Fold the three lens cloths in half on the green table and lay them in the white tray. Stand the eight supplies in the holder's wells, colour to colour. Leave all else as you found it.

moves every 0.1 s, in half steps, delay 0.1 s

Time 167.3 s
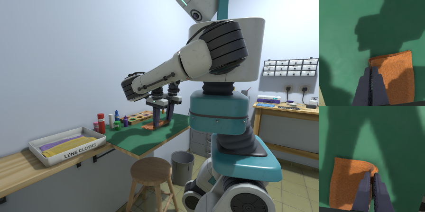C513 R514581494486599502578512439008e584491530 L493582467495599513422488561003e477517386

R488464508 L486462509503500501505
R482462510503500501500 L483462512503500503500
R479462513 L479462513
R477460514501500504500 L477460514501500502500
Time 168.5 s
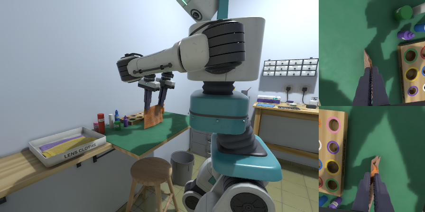C513 R500556498480598504578519440008e581487530 L479556472490598517422481560003e473500387

R468468479499500504500 L468468479501500504500
R467470475 L467472475
R471474474499498504500 L471474474501500502500
R482486483 L482484483
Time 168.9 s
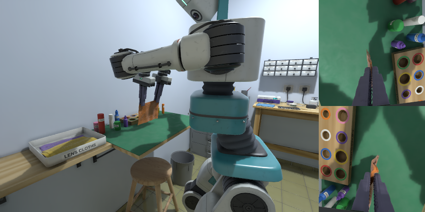C513 R493549494477597503577520440008e574483530 L472549467488598518423480560003e469497382

hold
hold
hold
R500500500
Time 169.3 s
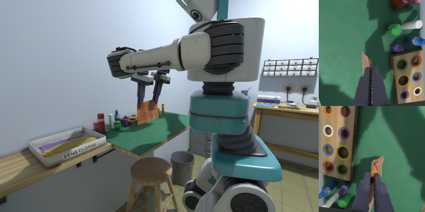C513 R492548492476597503577521440008e571482530 L471548465488598518423479560003e467496380

hold
hold
hold
hold
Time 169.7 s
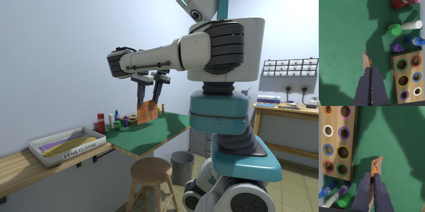C513 R492548492476597503577521440008e571482530 L471548465488598518423479560003e467496380

hold
hold
hold
R493498492 L493498492
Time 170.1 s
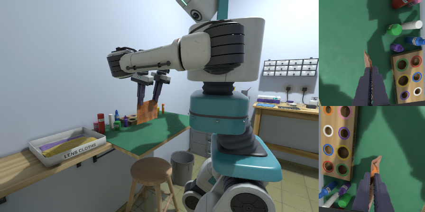C513 R492548492476597503577521440008e571482530 L471548465488598518423479560003e467496380

R486494483 L486494483
R479490473 L477490474
R473488467498500501500 L470488466501500502500
R464486459499500503500e449474491 L466486459
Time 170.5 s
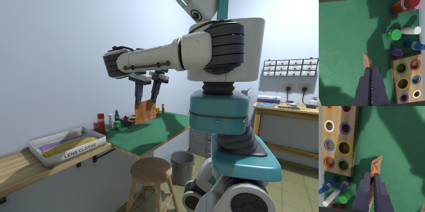C513 R488547488476597503577521440008e567480530 L467546461488598518423479560003e465496377

R459486452499500503500 L459486452
R457486451499500503500 L457486451
R456488449 L457488451499498503500
R457488451499500503500 L459488450
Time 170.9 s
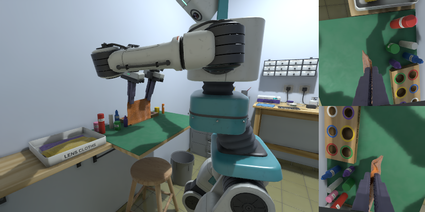C513 R478543476474597502577522440008e550474526 L457543449486597518423478560003e460496364

R459490450 L456490449
R456490449499498504500 L456492449499500503500e486492450
R456492449e447482471 L456494449
R457494451499500503500e448482468 L455492451499500503500
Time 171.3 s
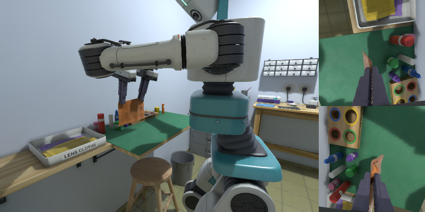C513 R470541466473596501577523441008e540472522 L449541439485597518423477560003e457495356

R455494451499500504500e450486468 L455494451499498503500
R455494451 L455496451499498504500
R455494451499500504500 L455496451499500504500
R455496451 L454496450
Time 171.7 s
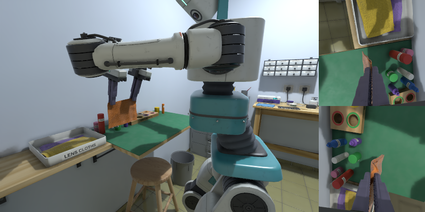C513 R459540454470596501576524440008e526469512 L438540427482597517424475559003e456494343

R455496451499498504500 L455496451499500503500
R455496451 L454496454501498504500
R454496456499500504500e461494458 L452496455
R453496458499500504500e466494459 L452496456501500502500
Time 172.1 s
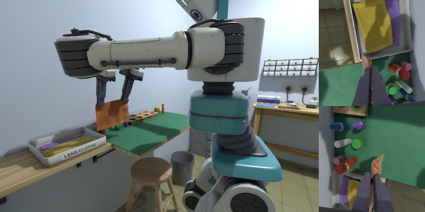C513 R449539444468595501576526441008e516468502 L428539417480596518424474559003e456494334

R452496461 L454496460501500504500
R450496463501500504500 L450496463
R449496466502500506500 L447496465501500504500
R448498468 L446496469503500503500
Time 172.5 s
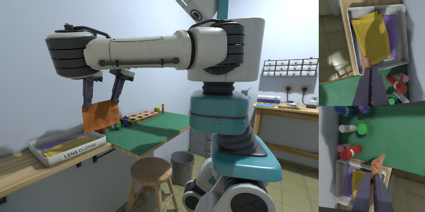C513 R440538436466594501576528441008e510468495 L419538409479596518424472559003e456495329

R445498472502498506500 L446498469504500505500
R443498474 L445500473504500505500
R445498478504500505500 L443500478502500506500
R444500482504502507500 L443502485502500508500
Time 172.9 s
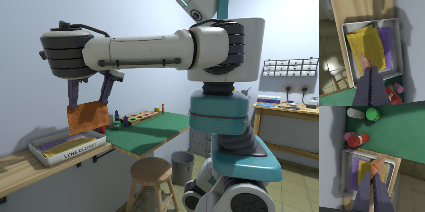C513 R428538430464593502575530442008e504470485 L407538403476595521425468558003e457495325

R441502487505502509500e481506454 L443502487505500509500
R443504491505500509500e483504455 L442504489505500509500
R442504496505500509500 L440504496505500509500
R442506502507502510500 L440506502506500511500
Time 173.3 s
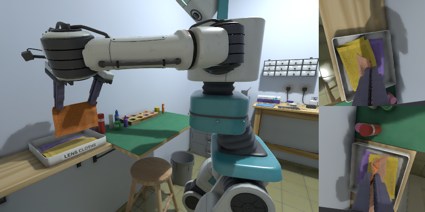C513 R415539427459591506573537443008e499472474 L394539400471593524427463557003e457495325

R444508508507502510500 L442508508506500511500
R447508513507500510500 L445508513507500510500
R450510520507500510500 L450508520507502510500e495498525
R455510523506502511500 L455510525507502510500
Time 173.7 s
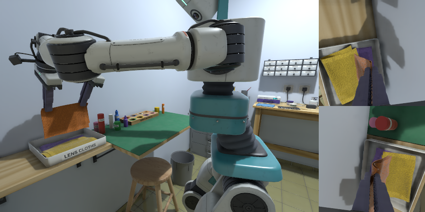C513 R403541429453588511570544444008e496476465 L382540402465589528430455556003e456496330

R462510525506502511500 L460510525507500510500
R466512526505500509500 L464512526505500509500
R466514526505500509500 L464512526505500509500
R466516524505500509500 L464516526507500508500
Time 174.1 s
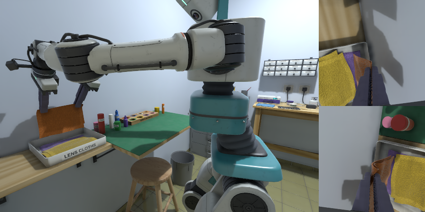C513 R395543434448584515567551446008e495480462 L373543408460586532434449554003e456497336

R466518524505500509500 L466520524507502508500
R469524522505500509500 L469524521505502509500
R473526519502500508500 L473526519504500507500
R483528512502498506500 L481528514504500505500
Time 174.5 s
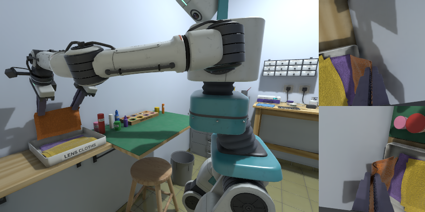C513 R388548439443580518563557447008e495485459 L366548413456582536437443553003e456499343

R494528506 L492530507
R502526499501500502500 L501526497
R506522494 L506522494
R511522490 L511520490
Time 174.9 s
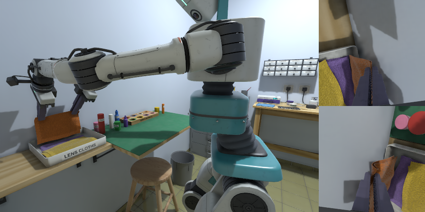C513 R386554440441578518562559448008e494490459 L365553414454581537438441552003e456502345

R513520489 L513520489
R517518488499502496500 L515518487499500498500
R519516488498502494500e499492498 L517518486498500494500e500506485
R517512486498500494500 L517512486496500495500e500500485
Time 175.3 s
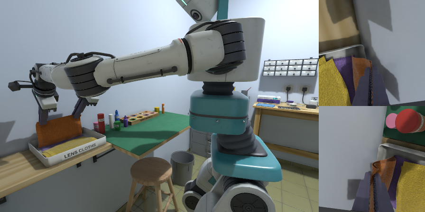C513 R390558438442580518563557447008e494491460 L368558412455581537438442552003e457505340

R513506489498500494500 L515508489497500497500
R512506492 L511504490497500497500
R508504493497502497500 L508504493
hold
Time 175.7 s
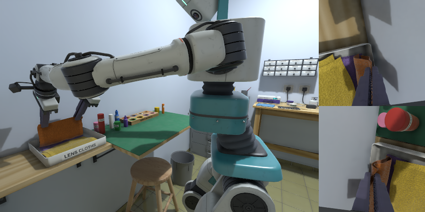C513 R392560436444581517564555447008e494489460 L371560409458583535436445554003e457506337

hold
hold
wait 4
R505502496 L503502497499500498500
R508504493499500498500 L506504494
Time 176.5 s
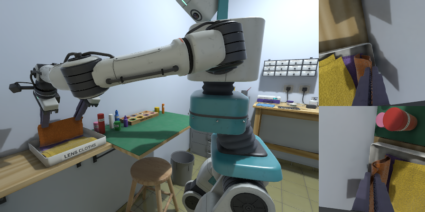C513 R393560435445582517564554446008e494489460 L371560409458584535436446554003e457506337

R512506492499500496500 L511506490497500497500
R517508486498500494500 L517508486496500495500
R519512486498502494500 L520512483496500495500
R520514483499502496500 L522514483497500497500
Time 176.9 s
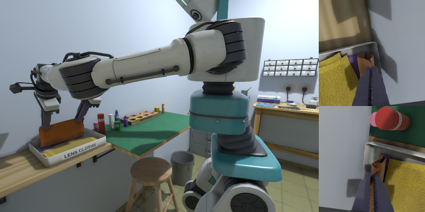C513 R396562433448584516566551445008e494490460 L375561406461586533434449555003e457506334

R522516483499500496500 L520518483497500497500
R520516485497500497500 L520518483
R519518488 L519518486499500498500
R519520488 L519520486499500498500
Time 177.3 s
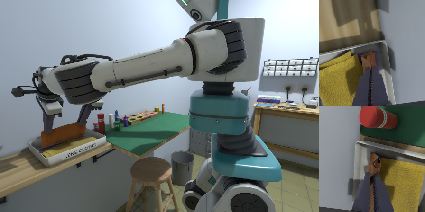C513 R400565429450585515567549444008e494490461 L379565403462587532433450555003e458508330

R517522486499500498500 L517520486
R517522486 L515520487
R517522486 L515522489
R515522489 L515524489
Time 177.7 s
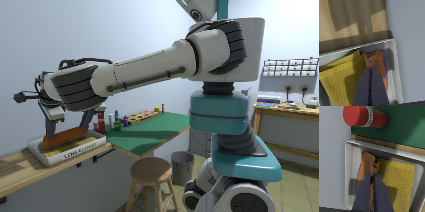C513 R404570426450586514567548444008e495491461 L382569400462587532433451556003e459510325

R513524489e498504494 L513524489
R513524489501500502500 L513524489
R511520490 L510522491
R509518495 L508518493501500502500
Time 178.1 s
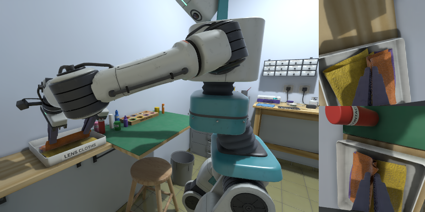C513 R407575424450585515567549444008e495492461 L385574398462587532433451556003e461513321

R505514496 L507514496
R503510497502500499500 L503510497
hold
hold
